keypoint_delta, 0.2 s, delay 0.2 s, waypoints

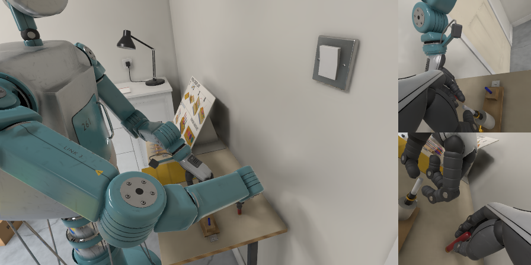R 82 562 553, 1 100 9, 16 -9 98, 5, tips 15 36 125, 25 57 126, 6 56 125. L -32 527 563, 6 100 -4, -88 8 48, 11, tips 17 -28 106, 17 -66 108, 6 -44 74. Base. Camera 1353, -4 47 88, 100 8 0

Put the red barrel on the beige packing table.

R499501499502500504500501494t501507498i499495498m500498498 L500513501496499503504499499t500501500i499500500m500500501 B500500500
